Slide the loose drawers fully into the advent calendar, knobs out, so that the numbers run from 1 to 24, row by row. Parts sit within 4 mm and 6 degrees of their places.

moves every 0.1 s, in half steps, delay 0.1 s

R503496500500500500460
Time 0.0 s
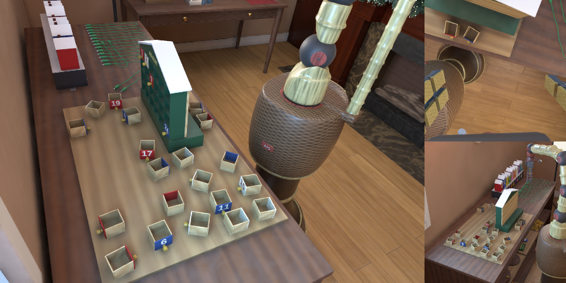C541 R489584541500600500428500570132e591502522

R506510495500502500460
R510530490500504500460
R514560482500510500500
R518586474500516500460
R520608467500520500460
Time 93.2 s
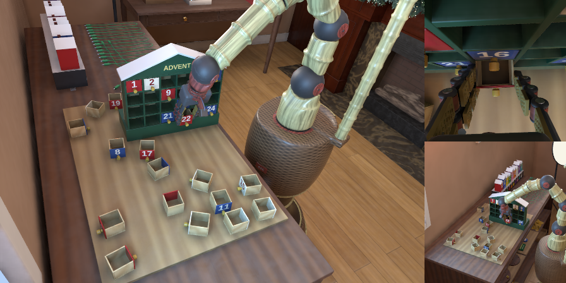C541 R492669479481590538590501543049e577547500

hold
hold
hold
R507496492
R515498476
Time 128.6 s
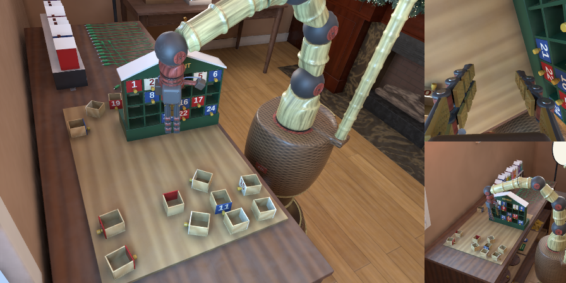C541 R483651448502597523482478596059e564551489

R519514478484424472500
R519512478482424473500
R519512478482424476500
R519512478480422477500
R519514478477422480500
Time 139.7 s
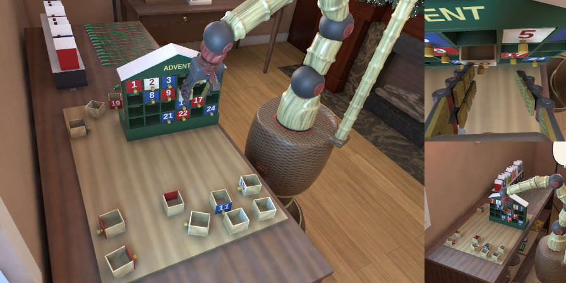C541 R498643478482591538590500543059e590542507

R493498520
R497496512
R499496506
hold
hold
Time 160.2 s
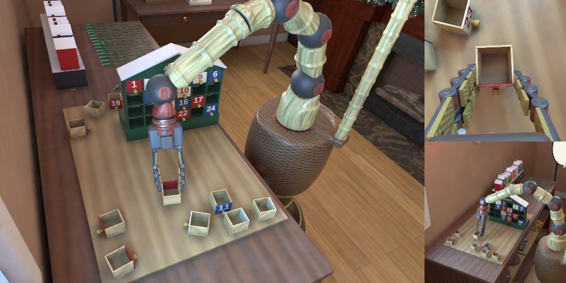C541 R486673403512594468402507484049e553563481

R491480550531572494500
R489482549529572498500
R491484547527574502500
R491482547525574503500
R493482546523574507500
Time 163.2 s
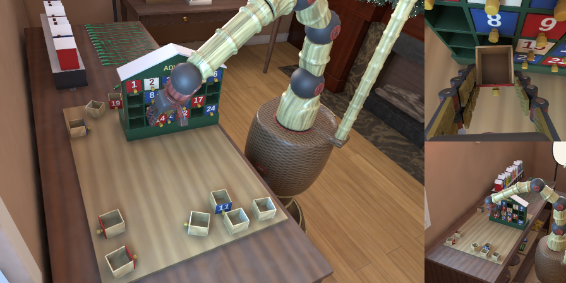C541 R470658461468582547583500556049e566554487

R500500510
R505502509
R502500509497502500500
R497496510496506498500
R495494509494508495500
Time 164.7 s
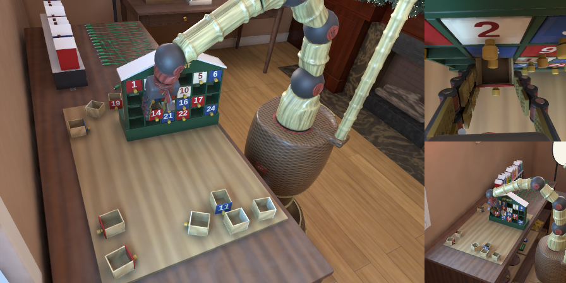C541 R466656467479590539589501545049e562553491

hold
R501496502
hold
R501496502500500500510
hold
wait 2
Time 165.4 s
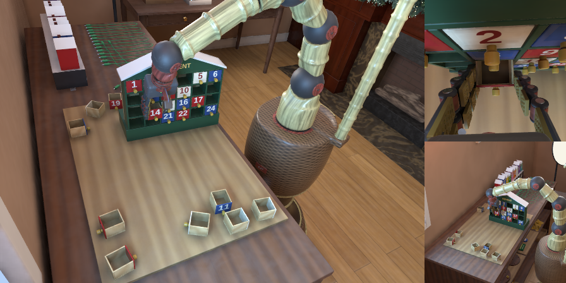C541 R465656467481591538590501543049e561553491

hold
hold
R503498500
R509498488
R518498471
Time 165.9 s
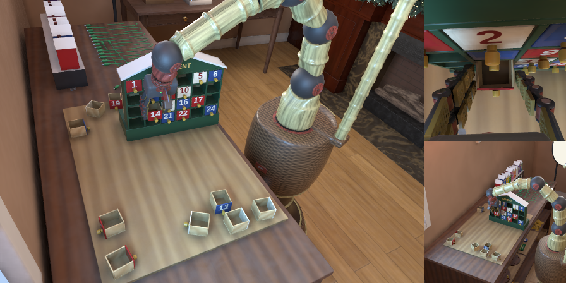C541 R465656467481591538590501543059e561553491

R524496456
R525498453
R524496469
R524496492500500497500
R523494513
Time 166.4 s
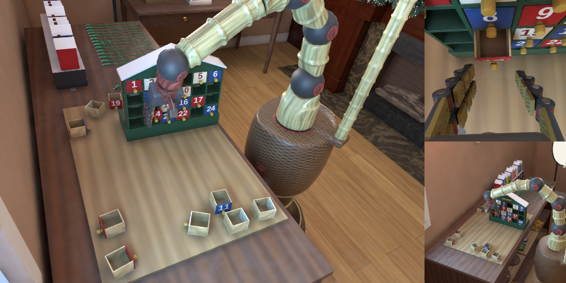C541 R471656457481590538590501543059e563554488

R516496528
R505498539500502500500
R491496544
R486498541
R486498534
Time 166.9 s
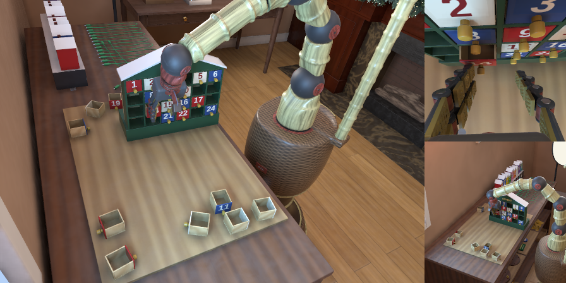C541 R472656465482590539591500542059e565552491

R491496524
R495494516
R497496510
R499496506
hold
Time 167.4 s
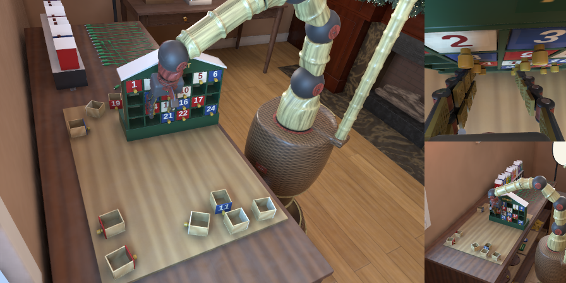C541 R470656470482591538590500543059e564552493

hold
R511496484
R519498463500496497500
R527500439502478486500e494516472
R529504430503456475500
R529506430503438465500
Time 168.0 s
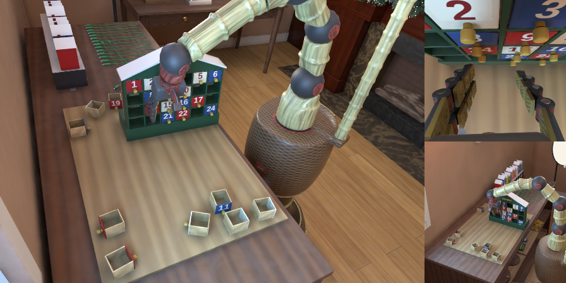C541 R473656463483591538588497548059e565552491

R526504435501432462500
R523506442501430462500
R520508444499428463500
R520506447498428464500
R519506450495428464500
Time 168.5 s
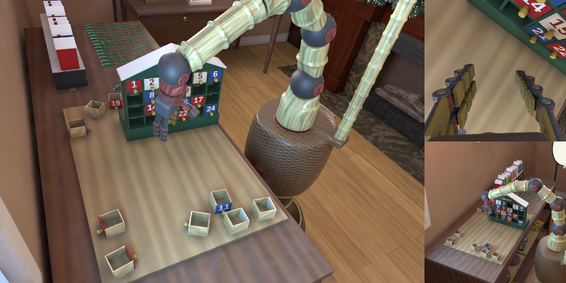C541 R479658446492594532541474587059e562555484

R518506451493426465500
R517506454492426466500
R516506455490426467500
R514504456488426469500
R517506457487426470500
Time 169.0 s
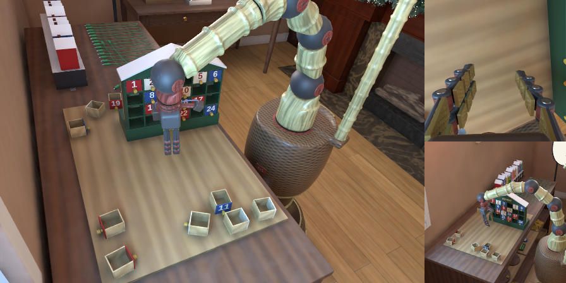C541 R483660433502597525472476593059e558558479

R516506455485426471500
R516504455484424472500
R516504458482424473500
R516506458481424475500
R516506458479426476500
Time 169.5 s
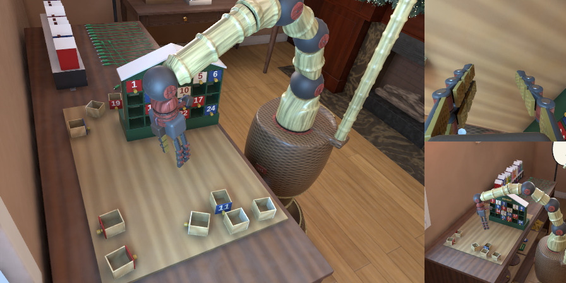C541 R487662421512598518417500556059e554562474

R516504455477426477500
R517504457477426477500
R516504455476426478500
R517506457474426479500
R516506455471426482500
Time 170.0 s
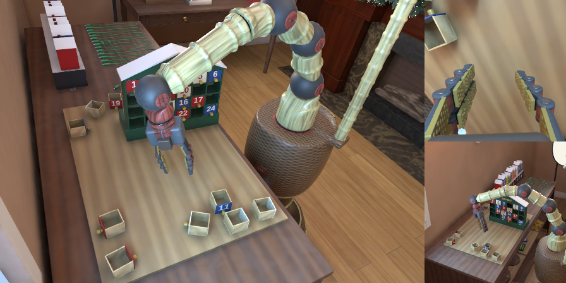C541 R491665409523597512403524491059e550567469

R517506454468426482500
R518506451467426483500
R518506448465428484500
R519506445466428486500
R519506443465430487500
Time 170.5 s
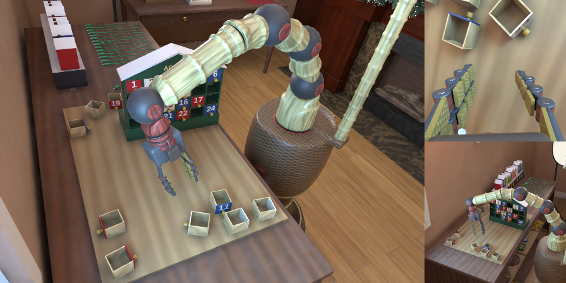C541 R495667396533594504435526428059e546573463

R521508439463432488500
R522508440464438490500
R520506447472452494500
R515504461481470495500
R510500480490486497500
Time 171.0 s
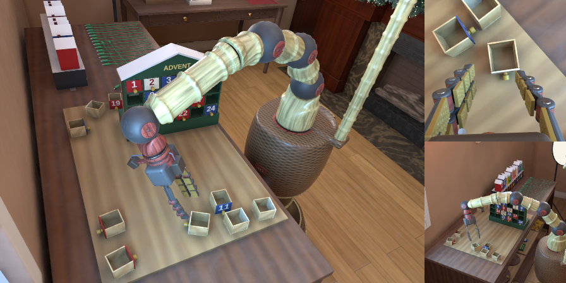C541 R500669381541591498486504401059e544582455

R504498495
hold
hold
hold
hold
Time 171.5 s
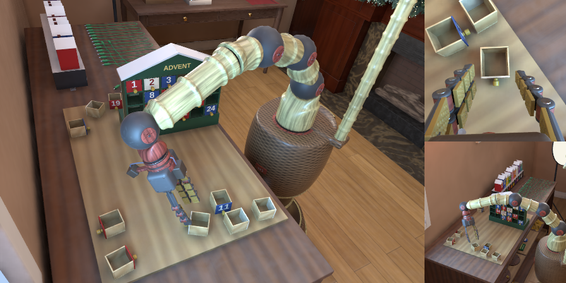C541 R501670378542591497492500400059e543584454

hold
R498496504
hold
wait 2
R510506503
R517518502497500500500
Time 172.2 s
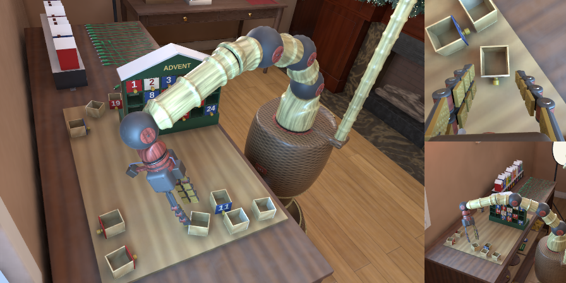C541 R501670378542591497492500400059e543584454

R520536503
R515544503
R510544503
R502534503500500500486
R500518503
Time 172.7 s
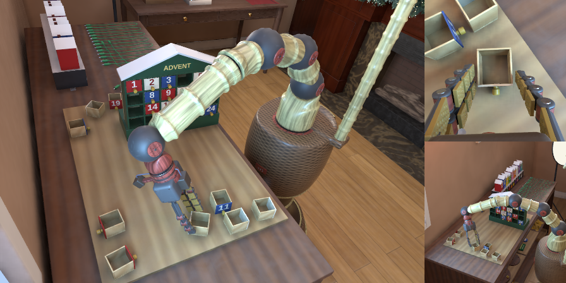C541 R504680377542590496492500400059e544585453

hold
hold
hold
hold
R500494503
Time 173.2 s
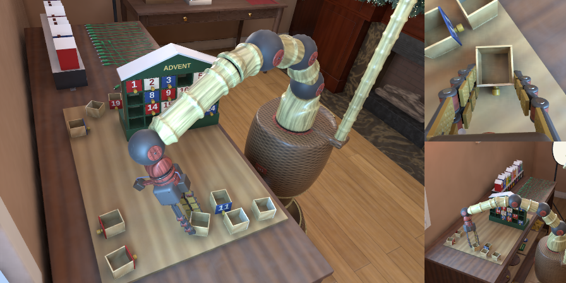C541 R504682377542591496492500400049e544586453

R501476504501504502500
R505456509507512502494
R517438525518532507500
R530436542530550510500
R540442555537562515500
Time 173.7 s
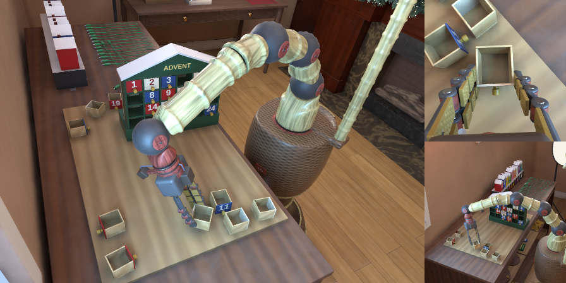C541 R506674380539592498477507403049e546581455

R541454560538568516500
R535466562536572518500
R527472562536572518500
R524480565535574519500
R520484563531574521500
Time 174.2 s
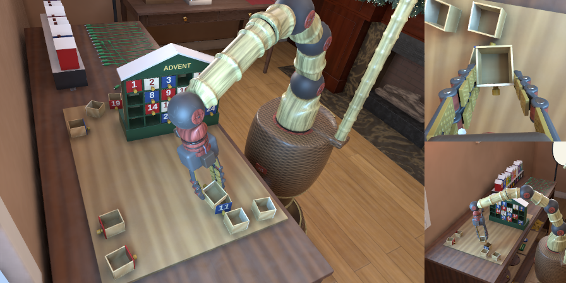C541 R515664395527596507424525440049e560564465

R514488565528574524500
R512490564527576525500
R506494564525576526500
R505496562524576527500
R503498563520576530500
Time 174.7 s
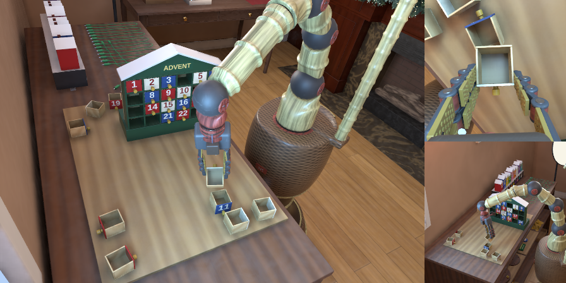C541 R518663411513598516401512506049e570555474

R502498562519576531500
R500500563516576533500
R499502561516576533500
R496504561512576536500
R496504561511574537500
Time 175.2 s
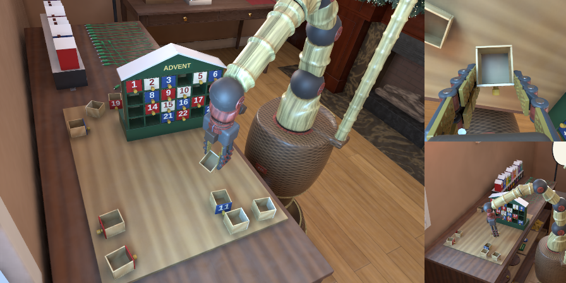C541 R518664426500597526428482567049e576550481

R496506564506574538500
R496504564503574540500
R494504565502574542500
R494506565503572543500
R494506568500570543500
